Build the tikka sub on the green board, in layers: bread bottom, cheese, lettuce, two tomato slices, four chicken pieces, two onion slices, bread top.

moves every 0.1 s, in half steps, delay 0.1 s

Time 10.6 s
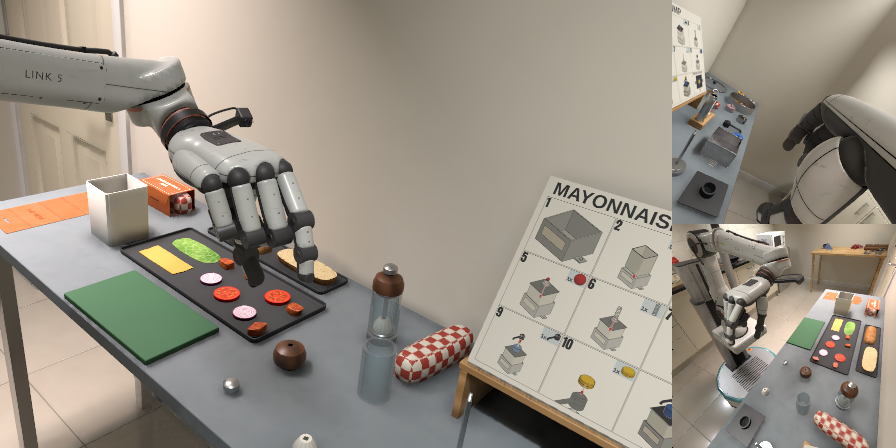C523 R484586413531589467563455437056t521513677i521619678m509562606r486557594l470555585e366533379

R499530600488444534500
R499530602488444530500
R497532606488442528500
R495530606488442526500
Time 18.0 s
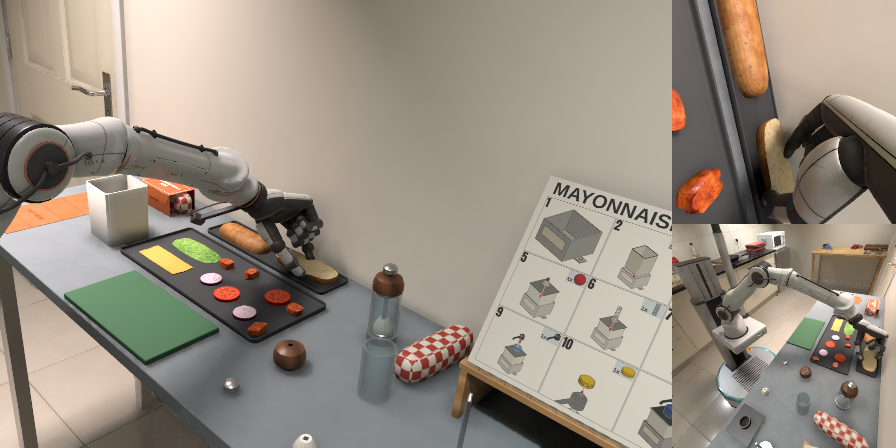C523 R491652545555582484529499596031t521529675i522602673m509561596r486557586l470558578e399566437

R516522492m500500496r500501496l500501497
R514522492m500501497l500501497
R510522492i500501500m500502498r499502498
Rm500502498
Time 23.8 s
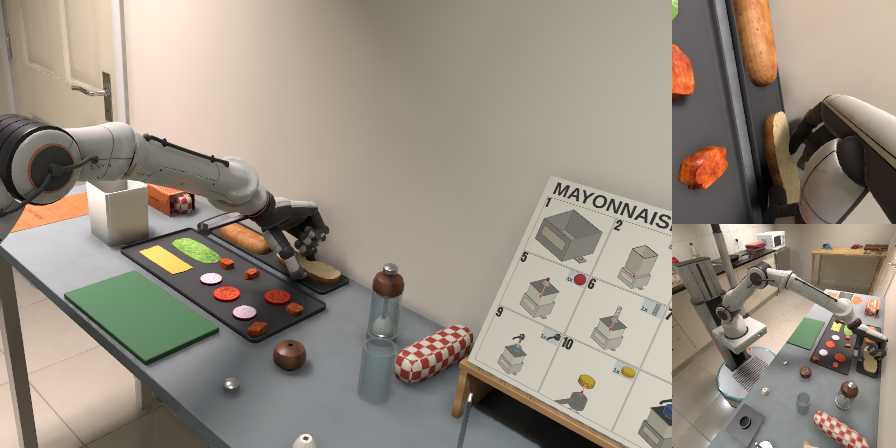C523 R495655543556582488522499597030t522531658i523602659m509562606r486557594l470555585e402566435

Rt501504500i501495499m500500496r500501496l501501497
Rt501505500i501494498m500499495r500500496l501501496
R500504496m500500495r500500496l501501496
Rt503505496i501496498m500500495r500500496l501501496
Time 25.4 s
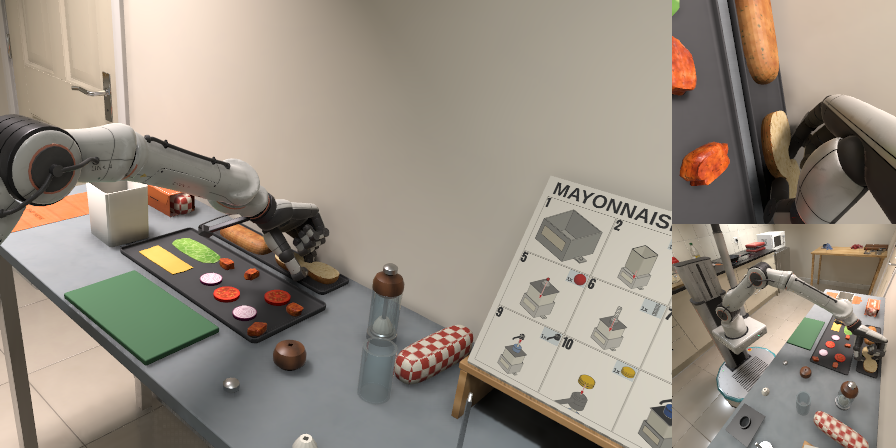C523 R495656543556582488522499597017t524539654i524592656m509562597r486559585l469557578e402566435

R500492498t501500500i499502500m500500508r500500503l500501504
R498486498r500500503l500500504
R498482496r500500503
R500478496t500501500i500499500r500500503
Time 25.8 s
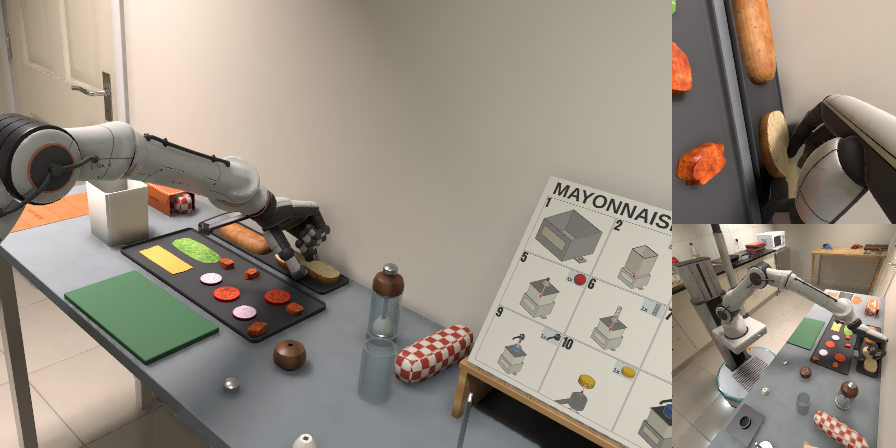C523 R495654543556582488522499597019t525539655i524595656m509562605r486558590l469557582e402565435

R500472498r500500503l501499501
R494464496
R486460490r500499502l501499501
R482456484
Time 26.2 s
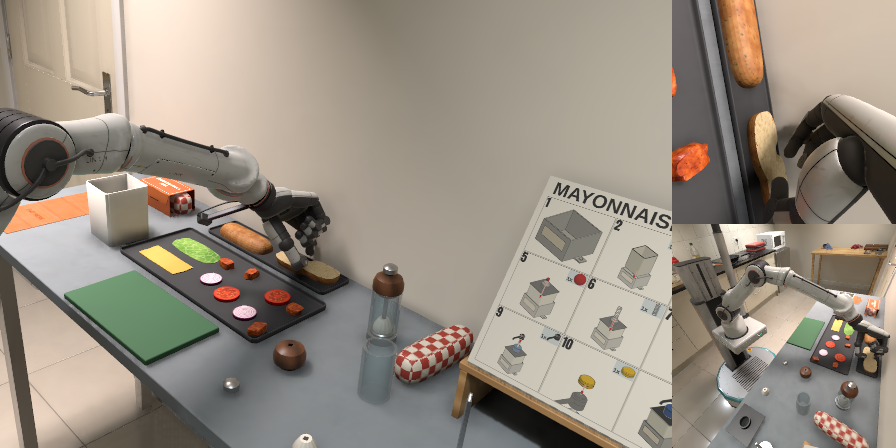C523 R494648542556582489522498597017t525540655i524594657m509562606r486558593l470556584e401563434

R480456482
R480458484
R482464486
R488474490
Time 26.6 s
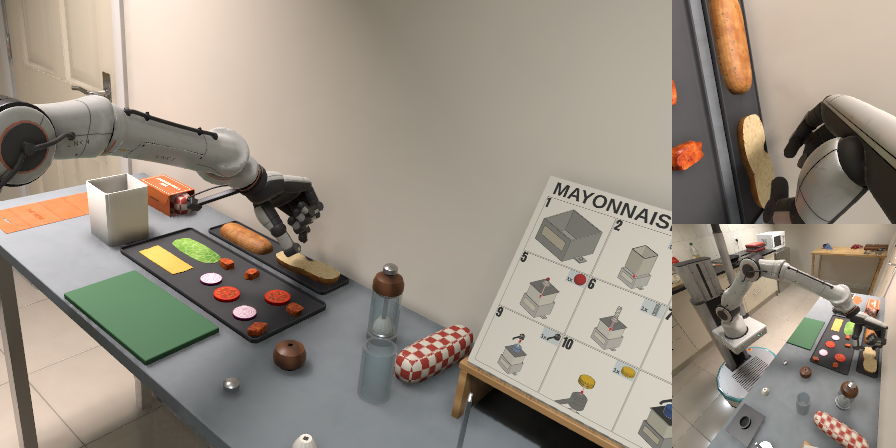C523 R490639539557582489522498598017t525540655i524594657m509562606r486557594l470555584e397557429

R494488494
hold
hold
hold
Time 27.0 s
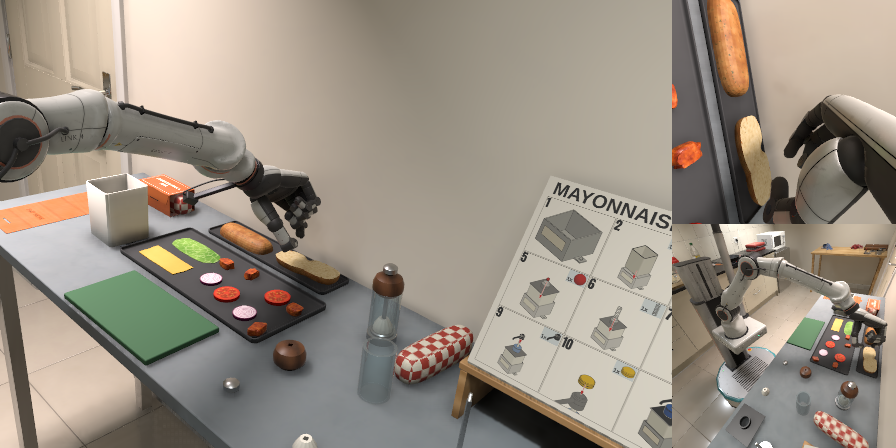C523 R489637538556582488522499597017t525540655i524594657m509562606r486557594l470555584e396556428

R510516506500496500500t499494500i499506500
R518534516500492500500t497488507i498510506
R520548516500492500500t496489509i498507506
R514548514502494500500t496495506i498506507
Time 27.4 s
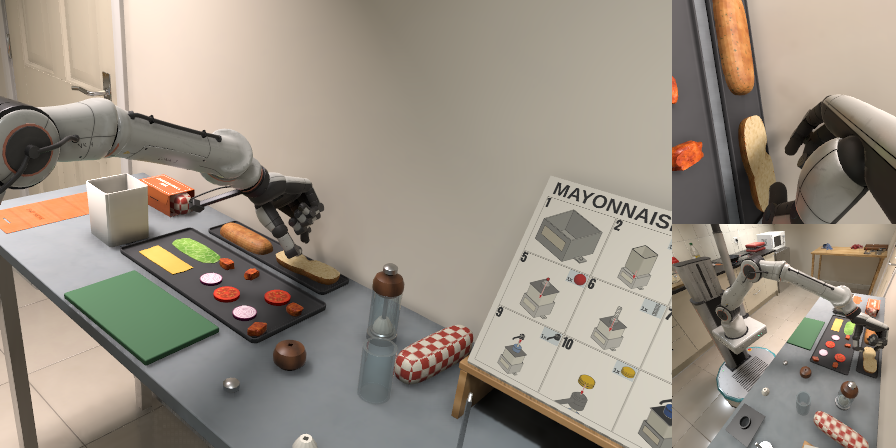C523 R491642541556582490519499598030t523531659i522602661m509562606r486557594l470555584e398558430

R508546506t497499502
R502536500t499500501i500502502
R500524498t500499501
R498514498t502499501
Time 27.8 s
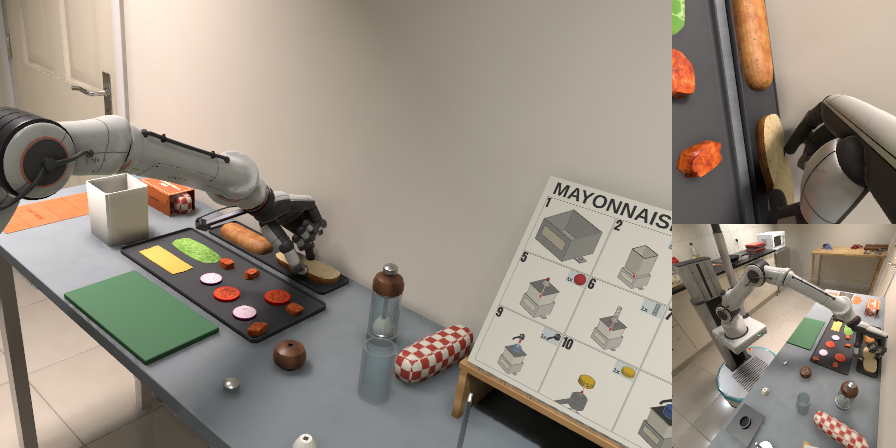C523 R493652543557582491517499599035t519528664i521606666m509562606r486557594l470555584e401563433

R498508496t502499500
hold
hold
hold
R504508498t503505491i502494491
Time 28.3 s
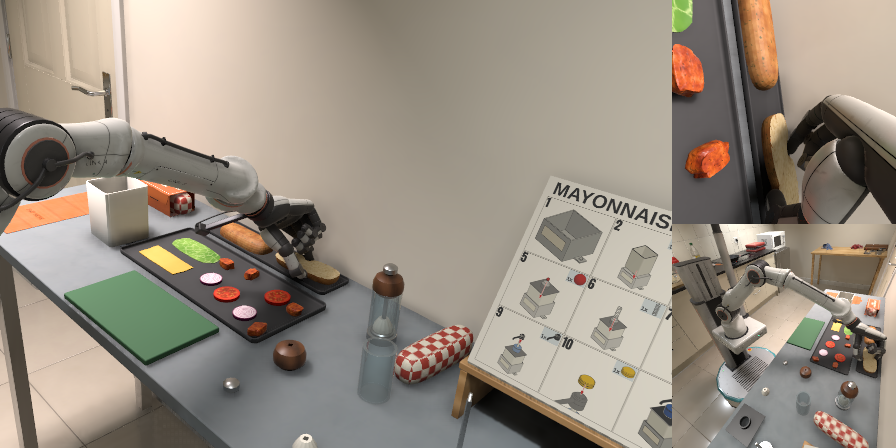C523 R493653543557582492517498599036t521527664i522607666m509562606r486557594l470555584e401563433

R508516496t503511491i502489491
R510514496t503511494i502489494
R506504496t502508498i501490498
Ri501494499
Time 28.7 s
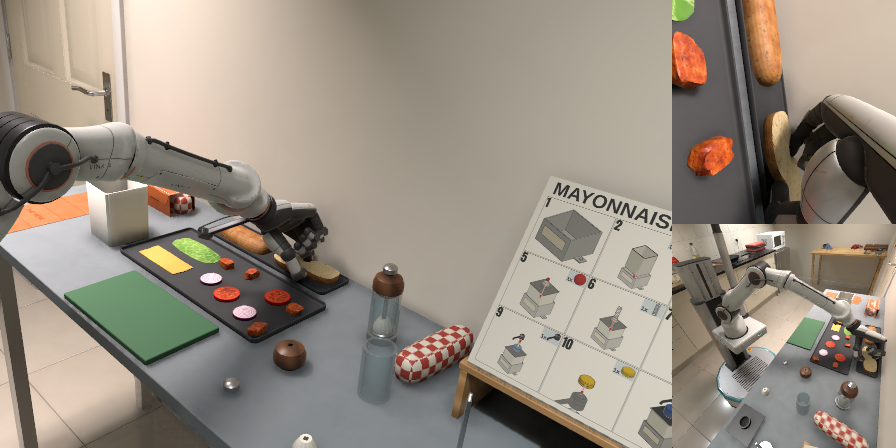C523 R494656543557582492517498599021t523537655i524596657m509562606r486557594l470555584e402564434

Ri501494500
Rt501504500
Rt501503500
Rt501503500
Rt501504500
Ri501494500
R500500498t501504500
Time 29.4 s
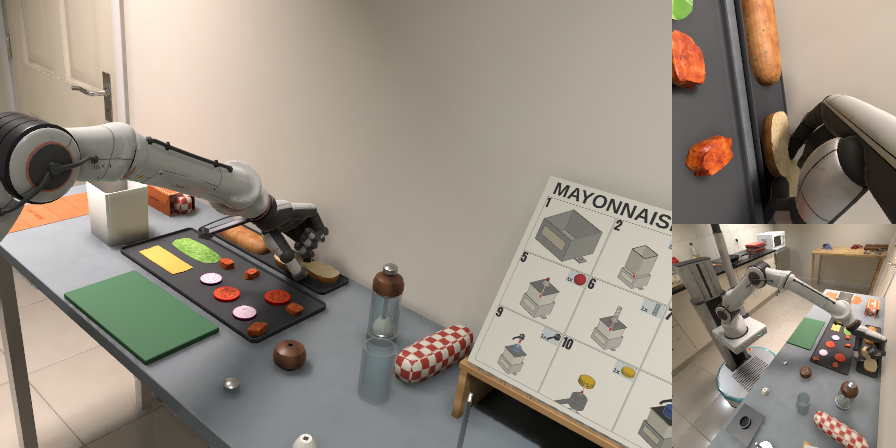C523 R494655543557582492517498599014t524541655i525591657m509562606r486557594l470555584e402565434

R500498498t501504499i501494499
R500496496t500504499
R498492496t500504499i500498499
R500488498t501504499
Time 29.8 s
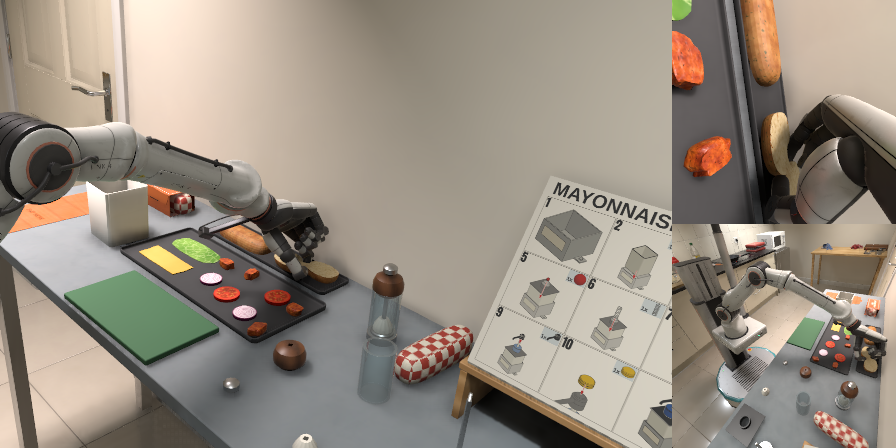C523 R495655543557582492517498599010t524543655i525587657m509562606r486557594l470555584e402565434

R500486498t501505499
R500484498t501501499i501497499m500500499r500500499
R500480498t501503498i501494498m500500496r500501496l500501497
R500478498t501504498m500499495r500500496l501501496
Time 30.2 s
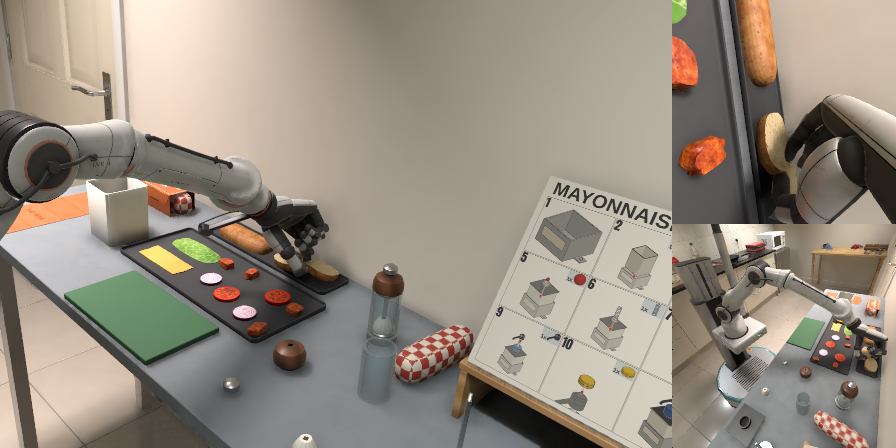C523 R494653543557582492517498599008t524546655i525587657m509562605r486557594l470555584e402564434

R500478498i500495498m500500495r500500496l501501496
R498480498t500504499i500496498m500500495r500500496l501501497
R498484496m500500496r500500496l501501497
R500488498t500503499i501497499m500500496r499501496l500501497
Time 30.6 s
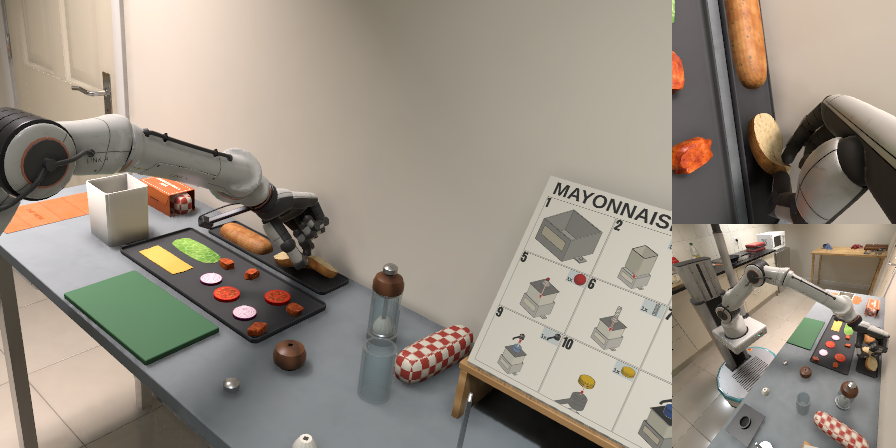C523 R494649543557582492517498599003t525548654i526582656m509562599r486557588l470557579e401563433

Rm500500496r499501496l500501497
Rt500502500i500498500m500500496r500501496l500501497
Rt500501500m500501497r500502498
Ri500499500m500501500r500501500l500499500
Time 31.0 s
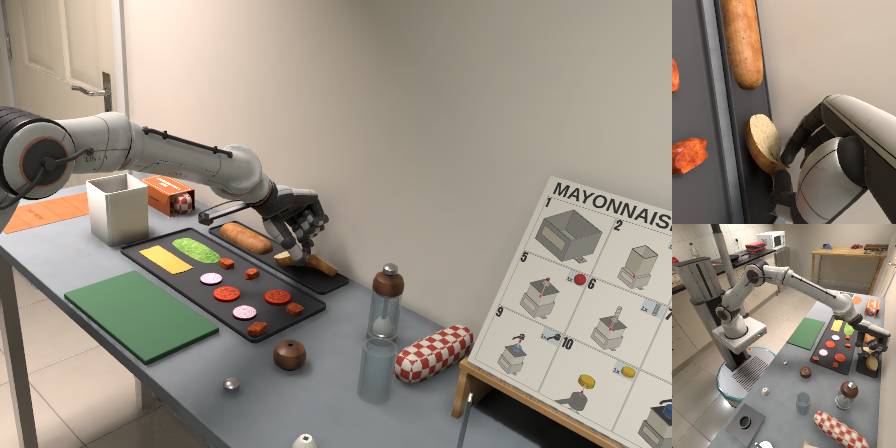C523 R495648543557582492517498599001t525549654i526581656m509562593r486558583l469559575e401563433

Rt500501500i500499500m500500503r500500503l500499502
R498494496m500499505r500499504l501498504
R496474494i500499500m500499506r500499504l501499504
R492452490m500500505r500499504l501499504
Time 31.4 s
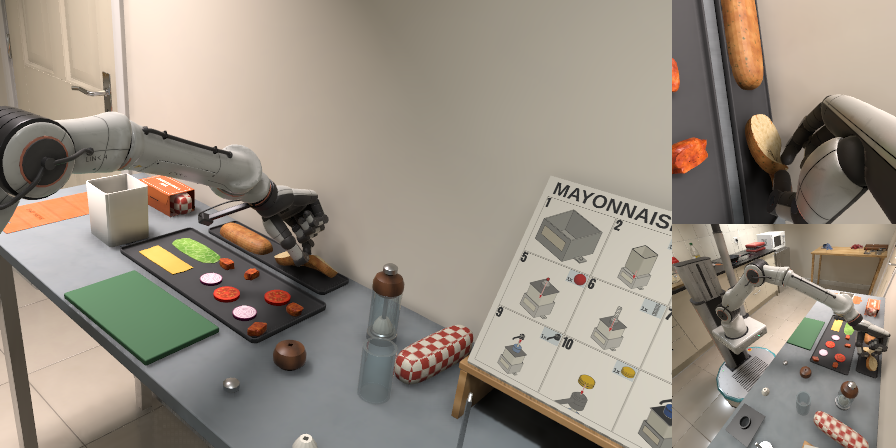C523 R494648543557582492517498599001t525549654i526581656m509562595r486559585l469557577e401562433

R480438482500502500500m500500504
R464438472r500500503l500500502
R438454454500506500500m499500502
R412472437498510500500l500500501
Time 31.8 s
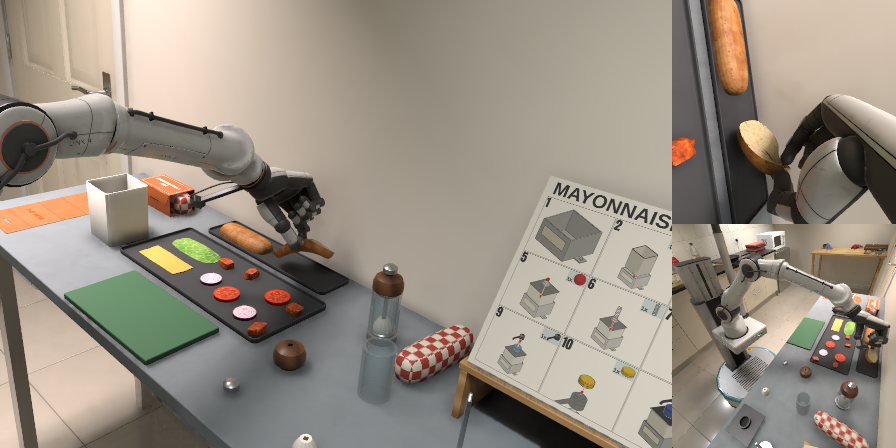C523 R490636539557582491518498598001t525549654i526582657m509561601r486558590l470556581e397556427

R400484431498512500500m500501502
R398486429498514500500r500500501l501500501
R400492429498514502500
R400500429498514502500t500499501i500503500m500500503r500500503l500500502
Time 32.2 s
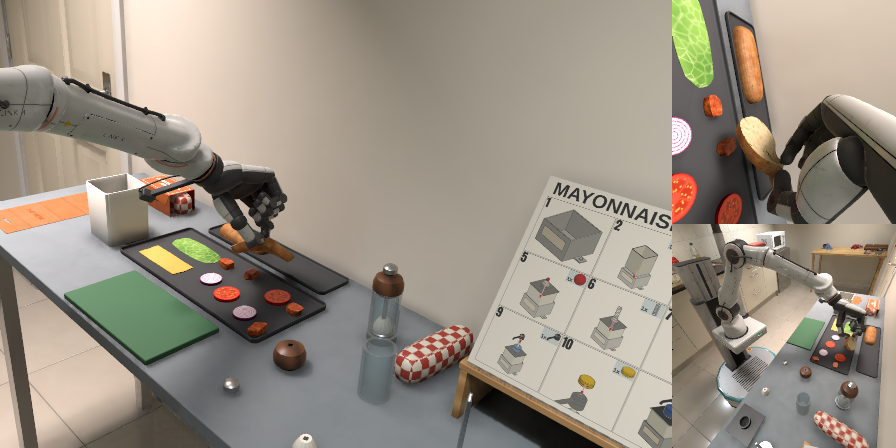C523 R469632525557581488525497597001t525550654i526581657m509562602r486558591l470556582e383543414

R398504429498514502500l500499502
R398504429496514502500r500499502
R400508427496514502500
R402516429498514502500
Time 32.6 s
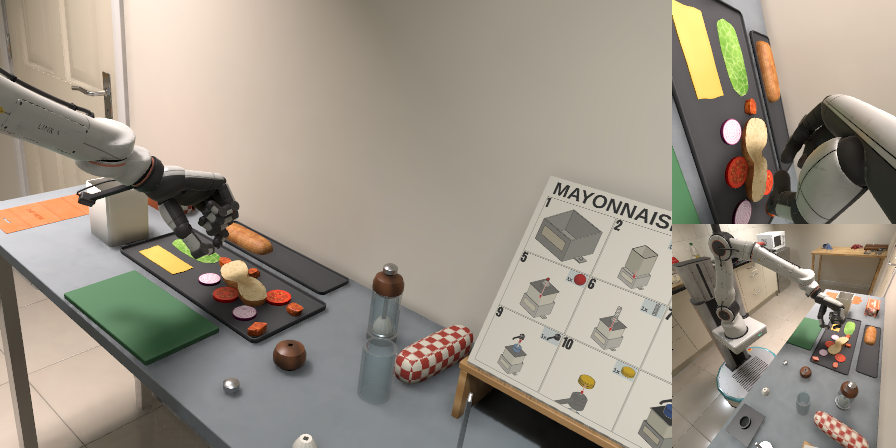C523 R447632510555582483534497594003t525549655i526584657m509562605r486557594l470555585e373536399

R400520429498514502500
R406522435498514502500
R430530452496512502500
R458540470
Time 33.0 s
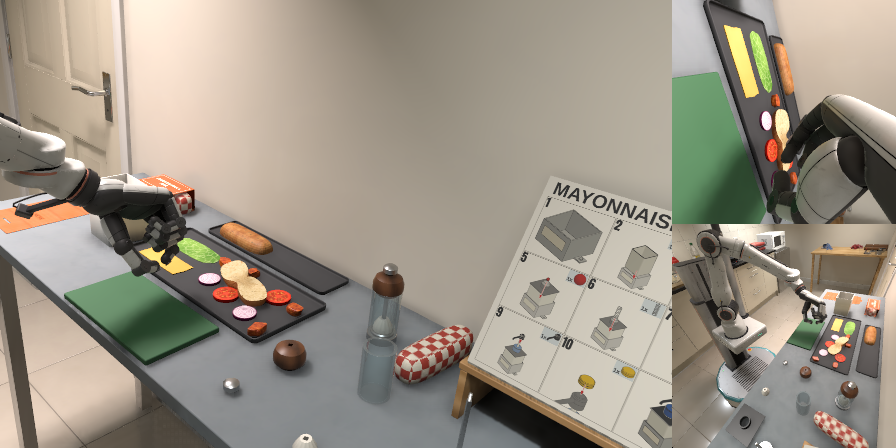C523 R426636496553582478542497591003t525549655i526584657m509562605r486557594l470555585e366534387

R482546486
R496544494498502502500
R500540498
R500538500
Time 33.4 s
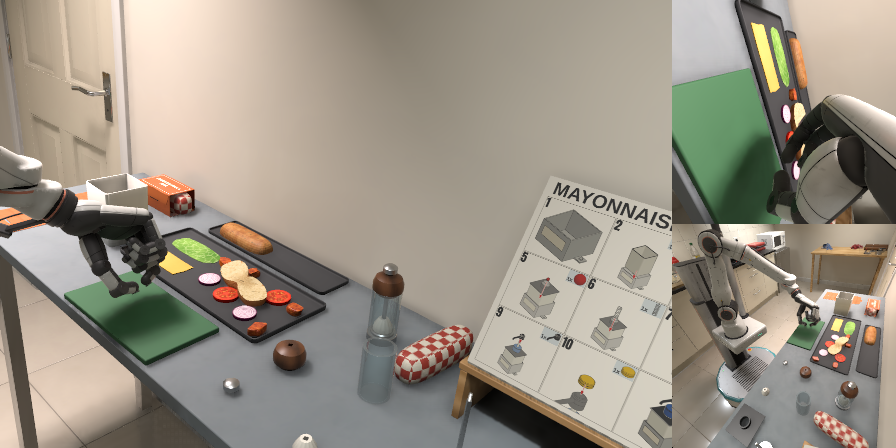C523 R420645491552582475545498589003t525549655i526584657m509562605r486557594l470555585e366534390

R500530500
R500520498
hold
R500502498
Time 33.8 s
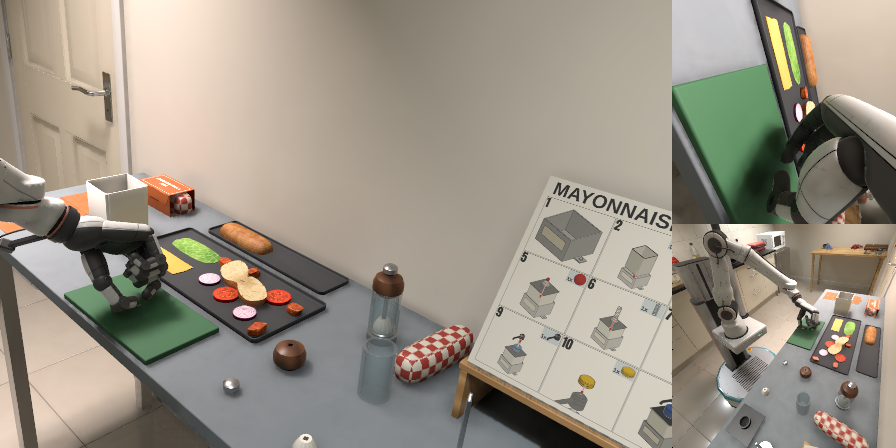C523 R420652492552582475545499589003t525549655i526584657m509562605r486557594l470555585e367535394

hold
hold
hold
hold
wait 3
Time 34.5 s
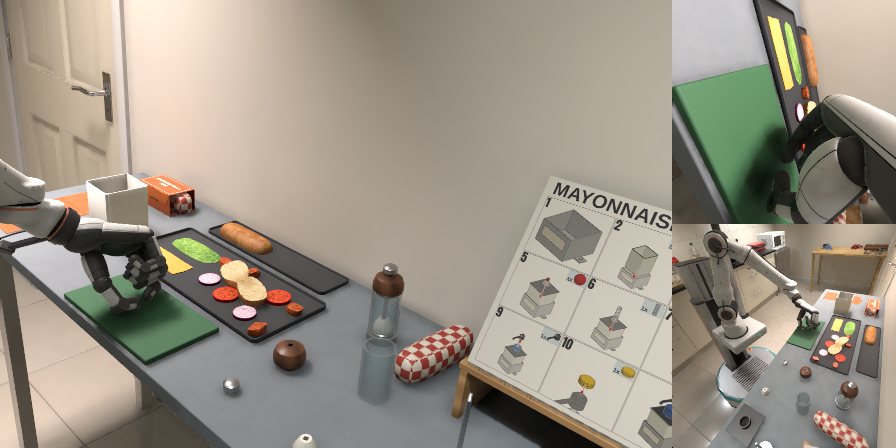C523 R420653492552582475545499589003t525549655i526584657m509562605r486557594l470555585e367535394

R506474498502502502500t500499500i500501500
R516452502502504508500t500493500i499507500
R538450510504510522500t499488500i498512500
R560460518506518536500t498484503i497516501
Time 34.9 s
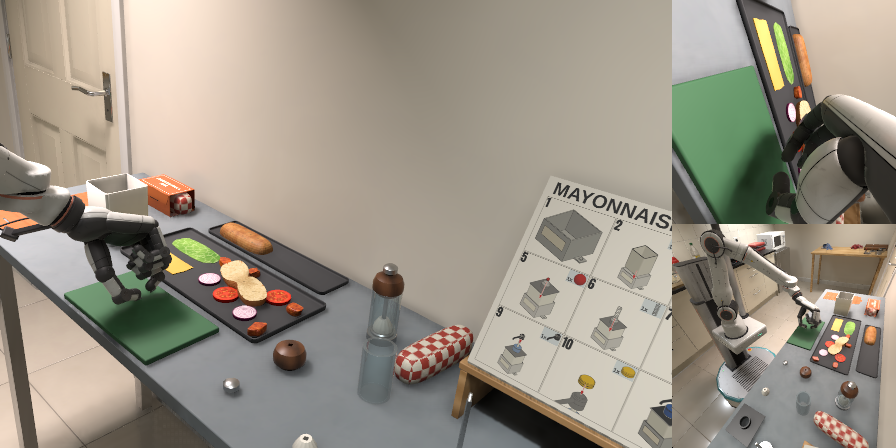C523 R422646492547584475547500588009t525545655i525589657m509562605r486557594l470555585e367534391

R572468522508520542500t496484510i497516511
R574470522510520544500t497486517i497516521
R574474520512518544500t500491516i499510517
R574478522514518542500t502496509
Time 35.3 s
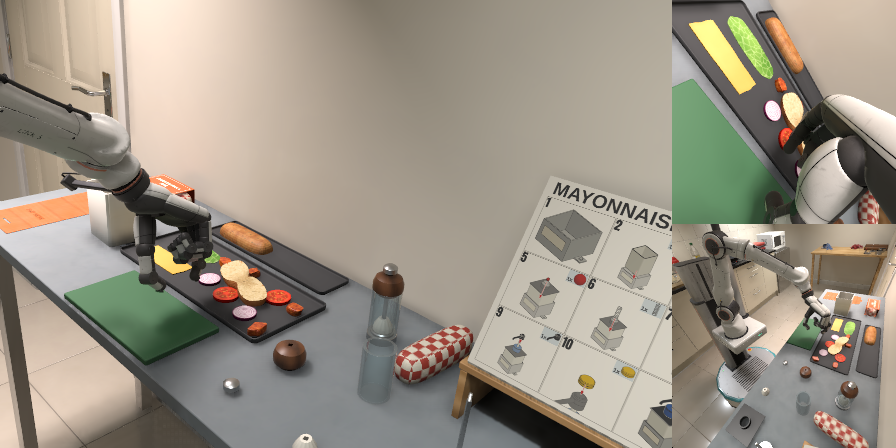C523 R436640498515596475558512580042t521524670i521612675m509562605r486557594l470555585e372535395

R564484518512514536500t501499503
R548490512510510528500t501500501
R528494506508506516500t500498501
R510496502t499498501
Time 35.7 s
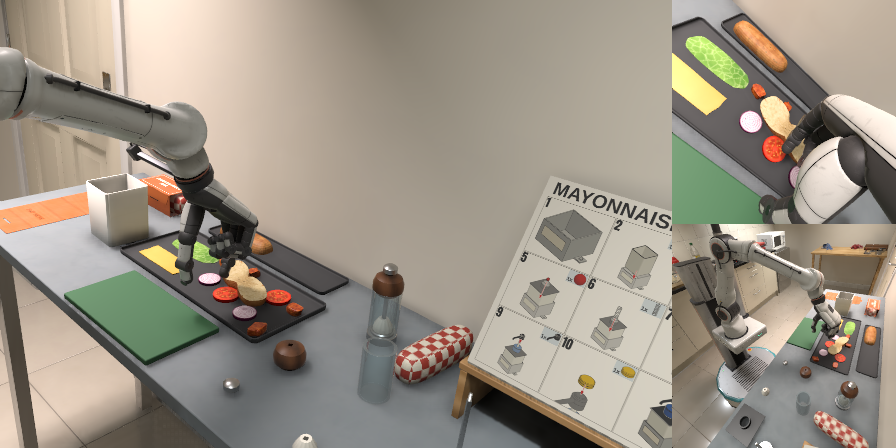C523 R448637502488598483562521576044t523522676i521613678m509562605r486557594l470555585e382538403

hold
hold
hold
hold
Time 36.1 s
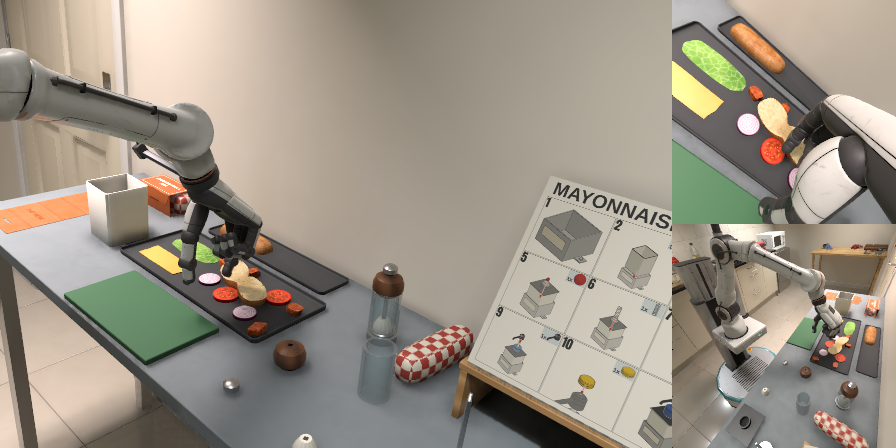C523 R448637502487598484562521576046t521520677i521613678m509562605r486557594l470555585e383539403

R496516498
R494534500
R492540502
R494532502502502500500
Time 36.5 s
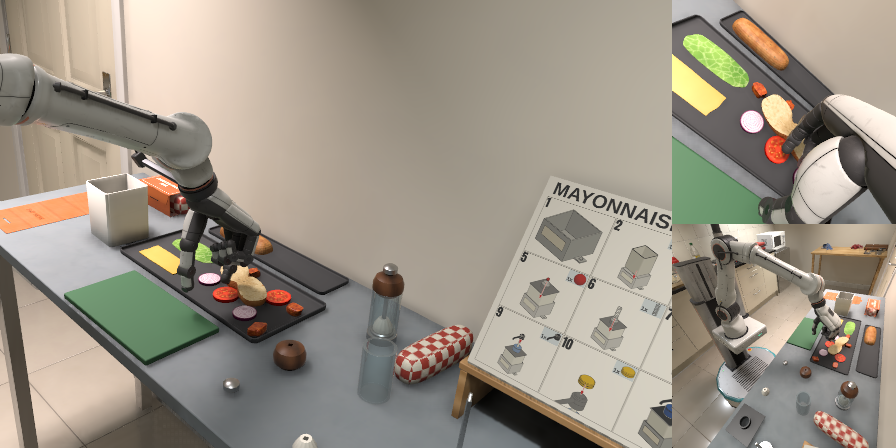C523 R447642503487598484562521576046t521520677i521613678m509562605r486557594l470555585e383539404

R496526500
R498516498500500500500
R500506498
hold
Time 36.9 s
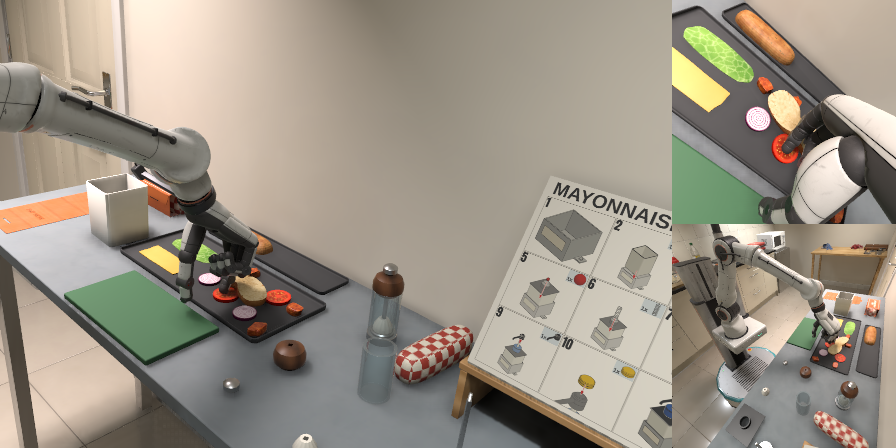C523 R447647503487598484562521576046t521520677i521613678m509562605r486557594l470555585e384540406

Ri500501500
hold
R498498496
R490498494
R482500492
R478500492
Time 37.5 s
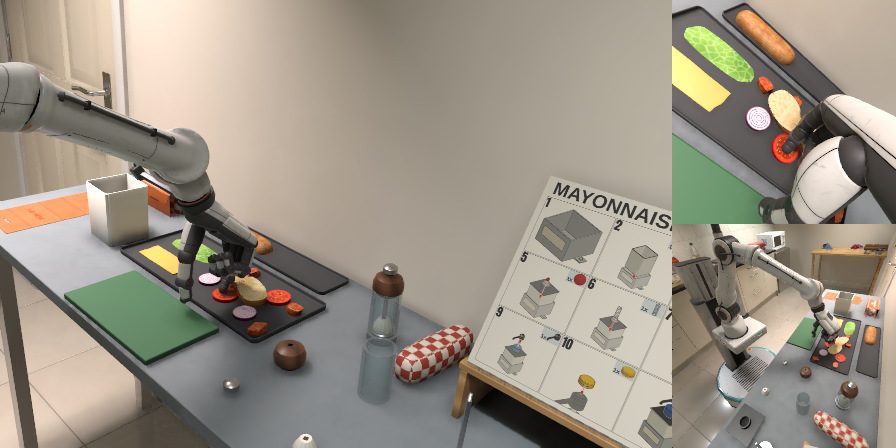C523 R446647503487598484562521576046t521520677i521613678m509562605r486557594l470555585e383540405

R478498492
R478498492
R478496492
R484484494
